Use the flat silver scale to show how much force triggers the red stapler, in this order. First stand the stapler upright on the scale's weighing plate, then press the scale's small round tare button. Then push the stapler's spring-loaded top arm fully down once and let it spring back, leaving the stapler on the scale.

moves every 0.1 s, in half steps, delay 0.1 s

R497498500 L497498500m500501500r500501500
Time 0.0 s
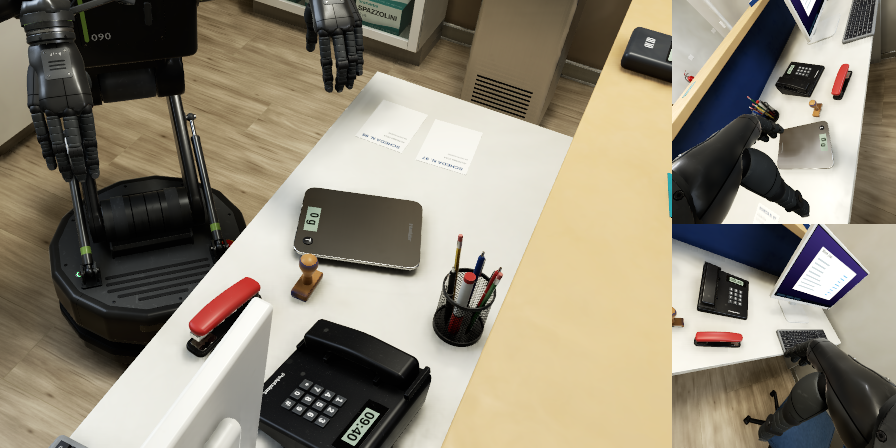C545 R426666444500600500533500405096t515488623i521606624m504606625r487607622l472604602e347652468 L507670507500600500468500595096t515512623i521394624m504394625r487393622l472396602e544659583

L492502488500498500500t500494501i500506501m500506500r500506500l500504502
L484510469500494500500t500489501i500511501m500512500r500512500l500509504
L475520443500488500500t500488501i500512501m500512500r500512500
L468530422500482500500t500487500i500512500m500512500r500512500
L463534410498480499500t500498500i500501500m500501500r500506500l501505503
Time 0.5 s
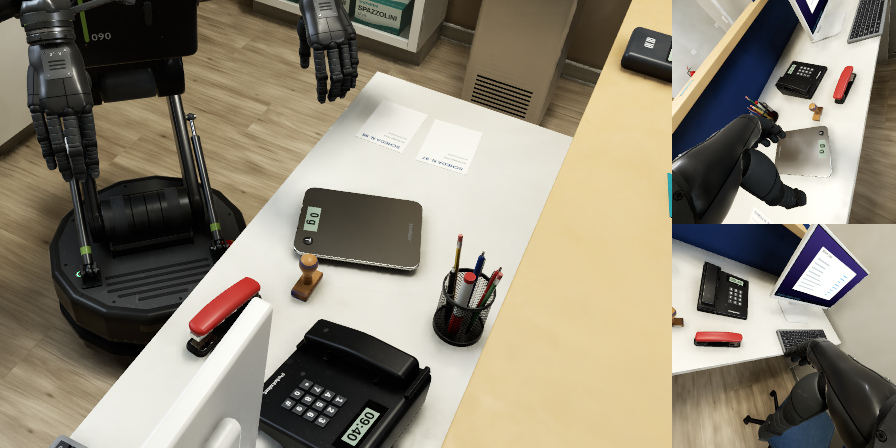C545 R426666444500600500533500405096t515488623i521606624m504606625r487607622l472604602e347652468 L503674496499600500460499592075t515498624i521409626m504408625r488408622l472404606e543658571

R497498503 L460534407498480499500t500487500i500506500m500504500r500506500l501507503
L460534407498480499500t500497500i500502500m500503500r500502500l500507503
L461534408498480499500t500496500i500504500m500505500r500503500l500504501e461496406
L461534408498480499500t500495500i500502500m500502500e454498408
L462534408498480499500t501479498i500510500m500505500e449500411
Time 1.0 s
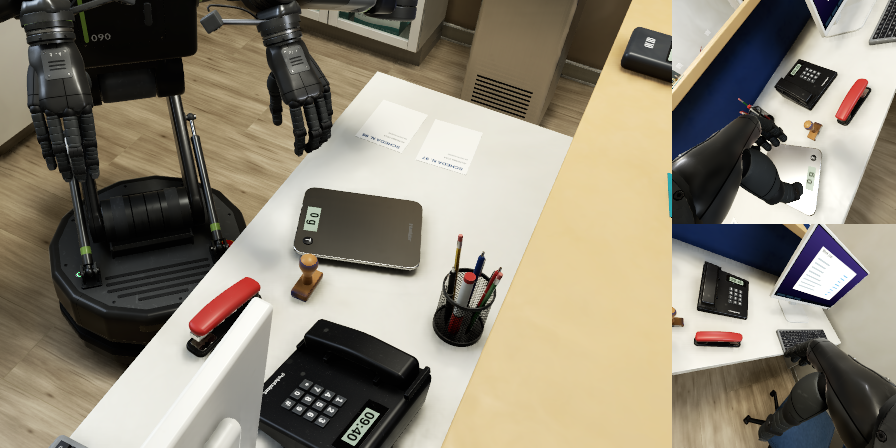C545 R426667444500600500533500405096t515488623i521606624m504606625r487607622l472604602e347652468 L494683472500600500444500583062t515491625i521413626m504413625r488413622l472412609e534657546

L461536408500480500500t500501500i500501500m500502500e445502416
L463536407498478499500e438510415
L463536410497478500500e434516420
L463542410497480500500e429514426
L466544412498480499500
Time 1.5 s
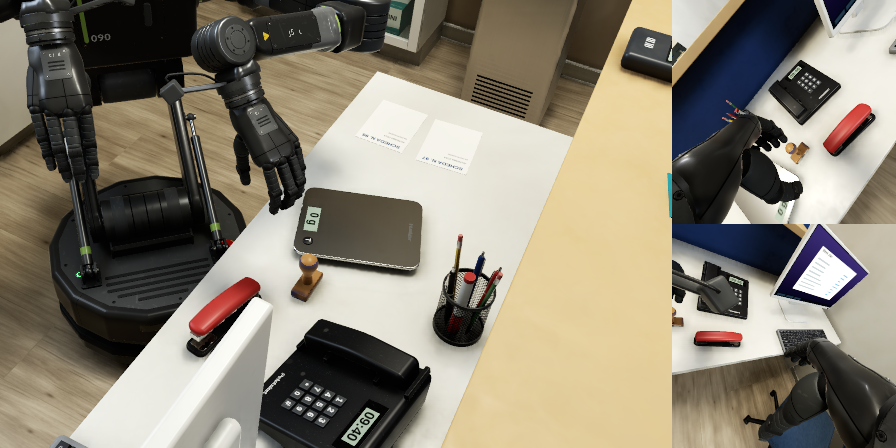C545 R426667444500600500533500405096t515488623i521606624m504606625r487607622l472604602e347652468 L484694447500600501430499571061t515491625i521415626m504415625r488414622l472412609e518660525

L466548415498480499500
L468558422498480499500
L470566423497480500500
L476562438497484500500
L485548459497490500500
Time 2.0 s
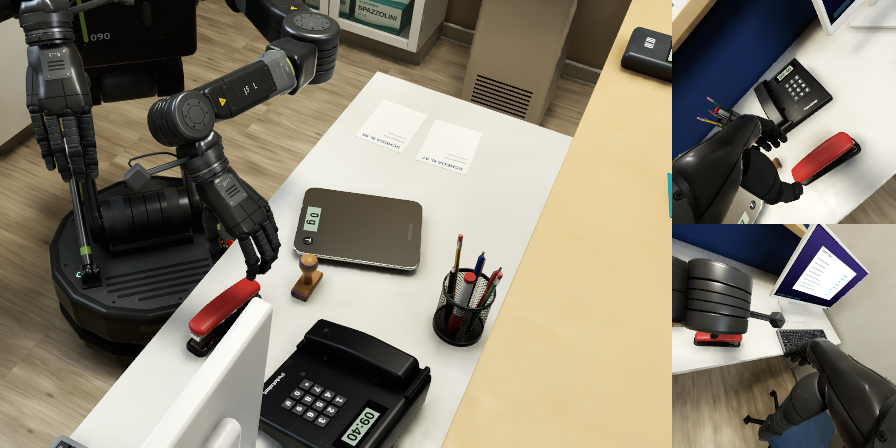C545 R426667444500600500533500405096t515488623i521606624m504606625r487607622l472604602e347652468 L476709427500600501419500558061t515491625i521415626m504415625r488414622l472412609e497666510

L494528479
hold
hold
hold
hold
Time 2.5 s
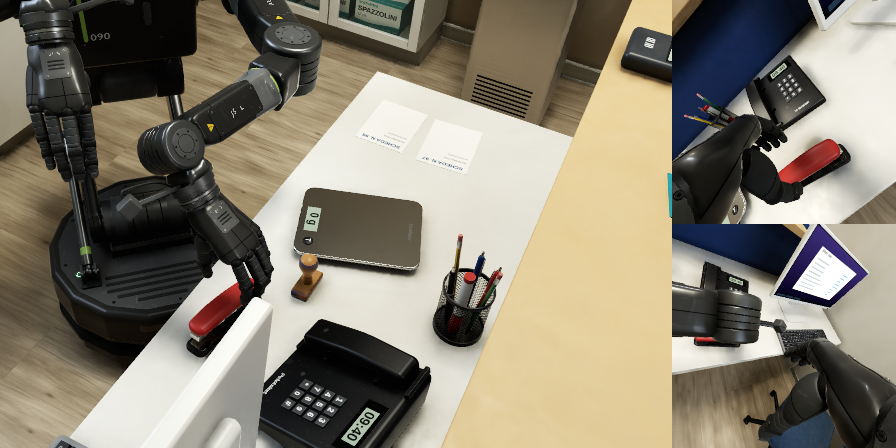C545 R426666444500600500533500405096t515488623i521606624m504606625r487607622l472604602e347652468 L476713424500600500418500557061t515491625i521415626m504415625r488414622l472412609e494668508

hold
hold
L500496503
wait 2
L500496503
hold
L500502503t500497500i500502500m500503500r500503500l500504500
L497524503t500496500i500504500m500505500r500505500l500506500
L496546505t500496500i500504500m500505500r500505500e497520497
L497550503t500496500i500504500m500505500r500505500l500505500
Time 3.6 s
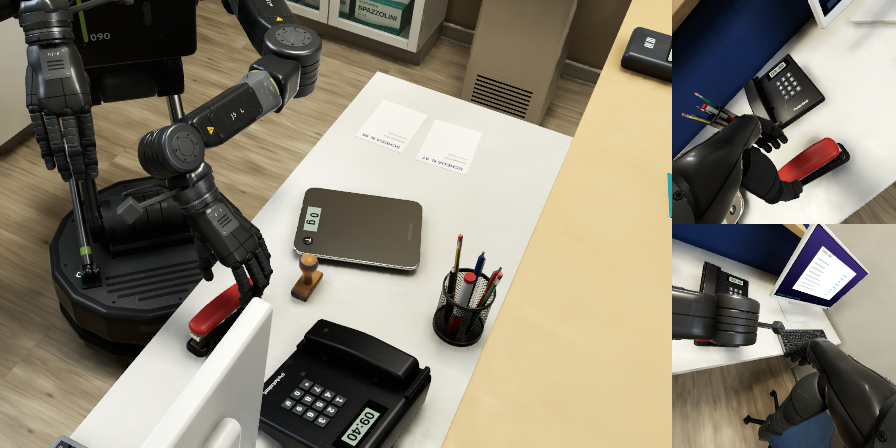C545 R426667444500600500533500405096t515488623i521606624m504606625r487607622l472604602e347652468 L475718424500600500418500557054t515488625i521418626m504419625r488418622l473418609e494670508

L500540503t500496500i500505500m500505500r500505500l500505500
L500524503500500500500t500496500i500505500m500505500r500505500l500505500
L500512503t500496500i500505500m500505500r500505500l500505500
Lt500496500i500506500m500505500r500505500l500505500
Lt500496500i500506500m500505500r500505500l500505500
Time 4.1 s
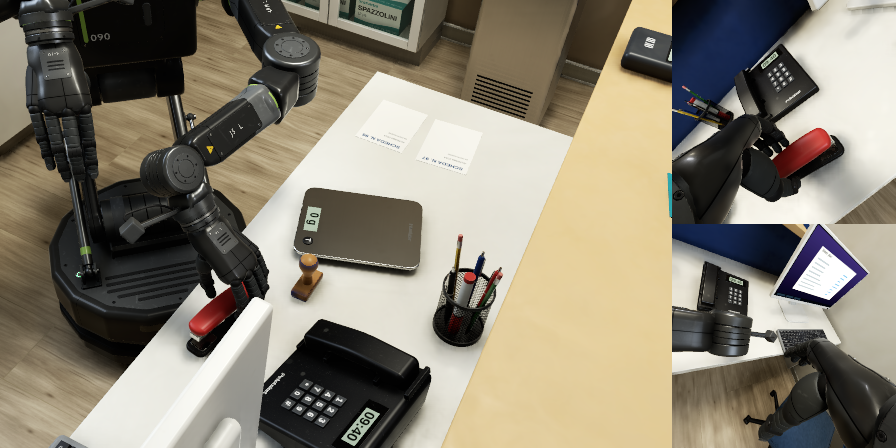C545 R426666444500600500533500405096t515488623i521606624m504606625r487607622l472604602e347652468 L475724424500600500418500557041t515482625i521425626m504427625r488426622l472425609e494674508

Lt500496500i500506500m500505500r500505500l500505500
Lt500495500i500506500m500505500r500505500l500505500
Lt500495500i500506500m500500499r500505500l500505500
Lt500499500i500502500m500501500r500506500l500505500
Lt500490498i500506498m500503499r500501500
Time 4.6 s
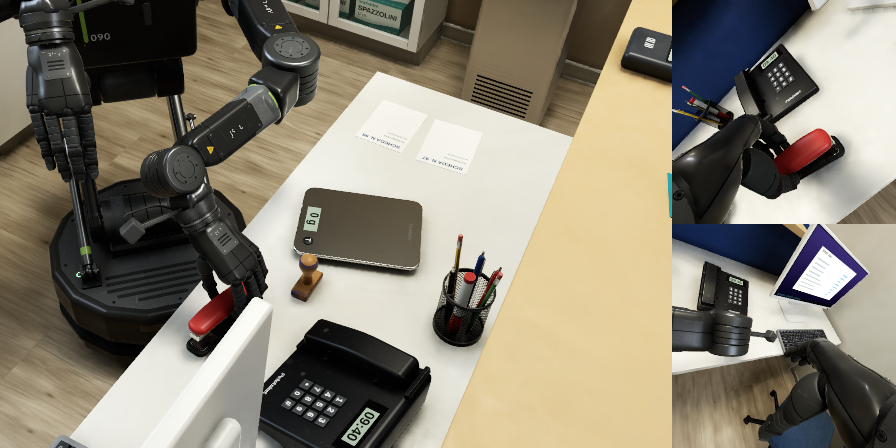C545 R426667444500600500533500405096t515488623i521606624m504606625r487607622l472604602e347652468 L475724424500600500418500557033t515479625i521431626m504430625r488432622l472433609e494674508

Lt501481495i500510497m500506499r500503499
Lt502475493i500513496m500507498r500504499
hold
L500492503i499514496m500508497l500502500
L500470503
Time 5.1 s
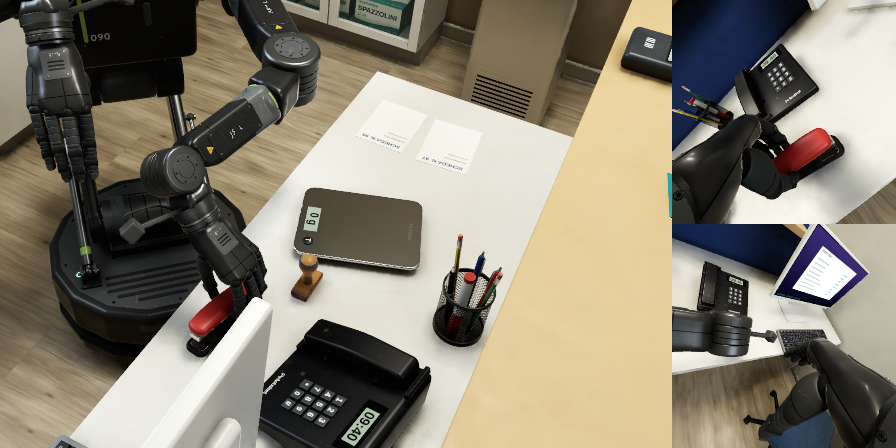C545 R426667444500600500533500405096t515488623i521606624m504606625r487607622l472604602e347652468 L475724424500600500418500557030t516477624i521432626m504432625r487433622l472436609e494674508

L500442503m500508498
L500412503500498500500
L503394505500496500500
L517388517500496500500e508442506
L534404534500494500500t500476493r501504499e532448518
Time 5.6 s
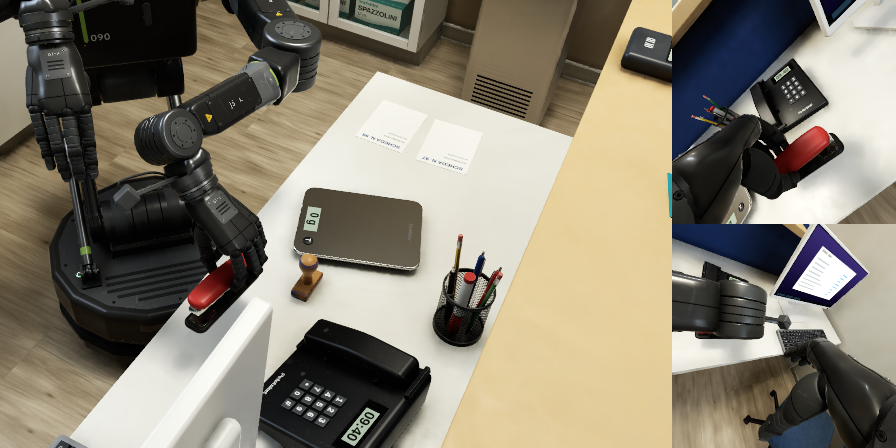C545 R426666444500600500533500405096t515488623i521606624m504606625r487607622l472604602e347652468 L476703425500600500417500556030t517477624i521432626m504432626r487434622l472437609e495663509

L559432554500494500500e563468534
L575462570502494501500e581488546
L585484576502494501500e589502555
L582494576e584506559
L583498579500496500500t499476493r500503499e583506569
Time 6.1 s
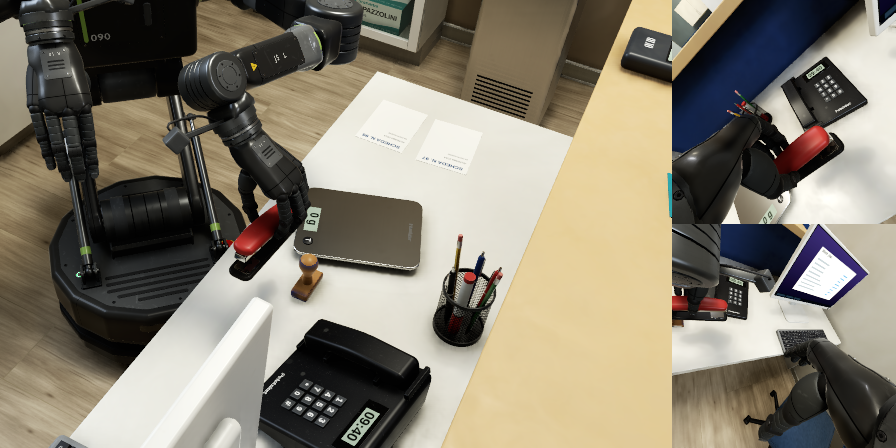C545 R426667444500600500533500405096t515488623i521606624m504606625r487607622l472604602e347652468 L494694442500600500414500551030t517477624i521432626m504432626r488434622l472437609e515660521

R499496502 L582496576500494500500
L584496577500494500500
L581498578503494500500
L581498578503494500500
L581504575e550508580
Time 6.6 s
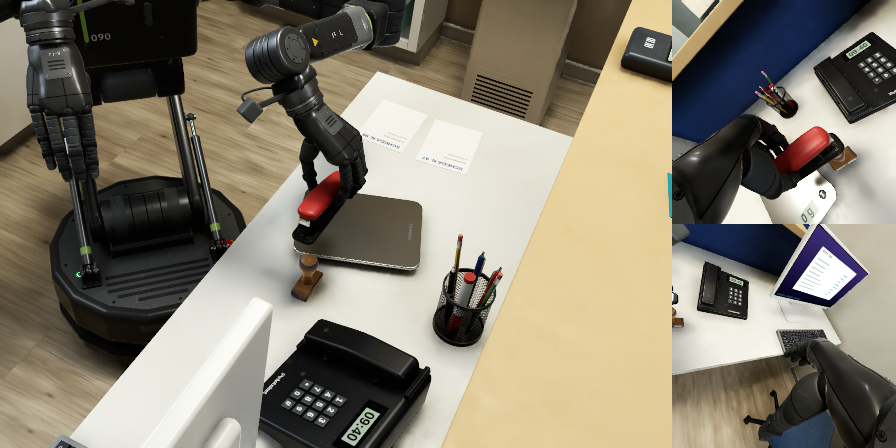C545 R426666444500600500533500405096t515488623i521606624m504606625r487607622l472604602e347652468 L516694462500600500412500547030t516477624i521432626m504432626r488434622l472437609e532662541

L576520571500496500500e546514585
L570540566500494500500e537520577
L555566553500494500500e527530564
L538580536500494500500e517532545
L521572522t499477493m501508497
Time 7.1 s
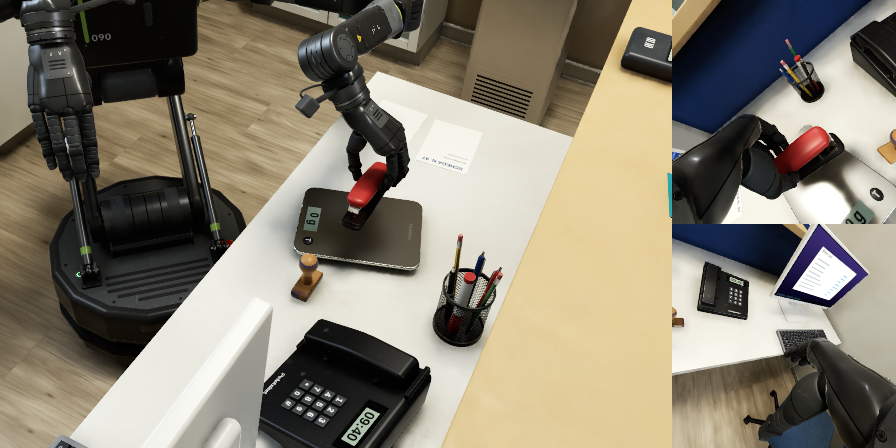C545 R426666444500600500533500405096t515488623i521606624m504606625r487607622l472604602e347652468 L532708477500600500410500543030t516477624i521432626m504432626r488434622l472437609e541668560

L510548513
L502524507
hold
hold
hold
hold
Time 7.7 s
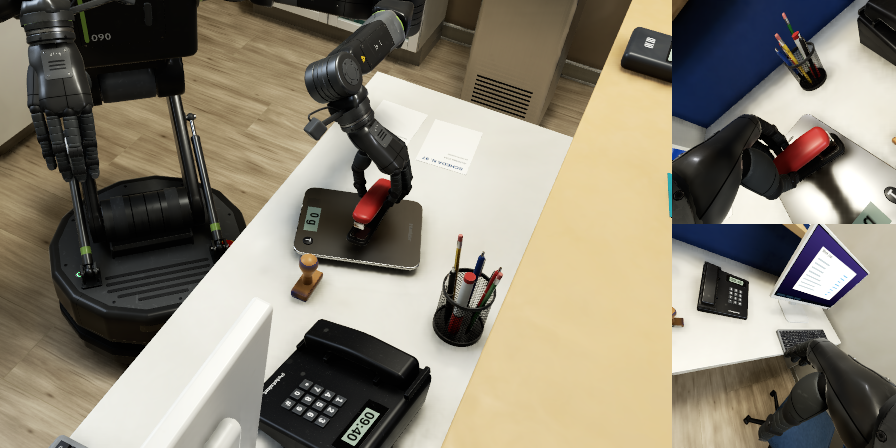C545 R426666444500600500533500405096t515488623i521606624m504606625r487607622l472604602e347652468 L534715478500600500409500542030t515477624i521432626m504432626r488434622l472437609e542670563

hold
L496494499
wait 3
L500508500
L503520500
L503524500
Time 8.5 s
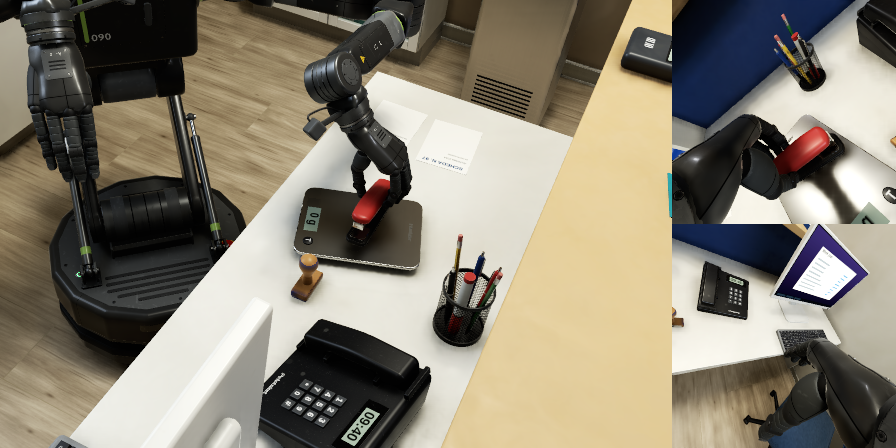C545 R426666444500600500533500405096t515488623i521606624m504606625r487607622l472604602e347652468 L534716478500600500409500542030t515477624i521432626m504432626r488434622l472437609e541671562

L500516500
L498508499
L497504500
hold
hold
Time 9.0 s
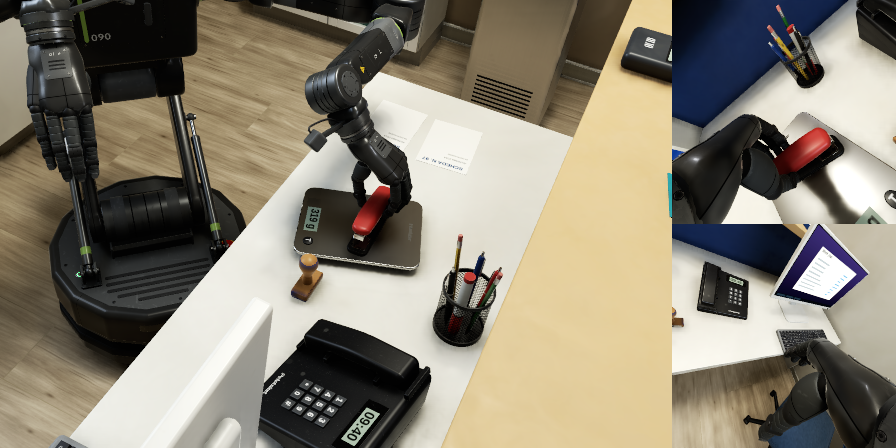C545 R426666444500600500533500405096t515488623i521606624m504606625r487607622l472604602e347652468 L534720477500600500409500542030t516477624i521432625m504432625r488434621l472437609e541672562

L500504503t499482496i500510498m500506498r500501500
L500506503t499494499i500503499m500502499
Lt500501500i500499500m500499500r500499500l500499500
L499500504t500501500i500498500m500498500l500498500
L499482504t500501500i500498500m500498500r500498500l500497500
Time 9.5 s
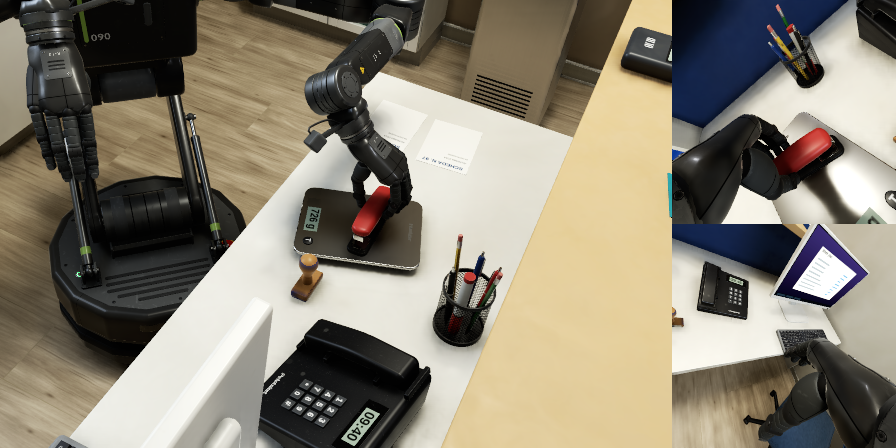C545 R426667444500600500533500405096t515488623i521606624m504606625r487607622l472604602e347652468 L534720477500600500409500542033t516480625i521431626m504432625r487433621l472437609e541673562

L497462503t500501500i500497500m500497500r500498500l500497500
L490440500495504496500t500505500i500494500m500494500r500493500l500493500
L477434496491508492500t499509500i500490500m500490500r500488500l500487500e498476496
L445454485484514484500t499506500r500489500l501487500e494484482
L415482474480520481500l501491500e490498468
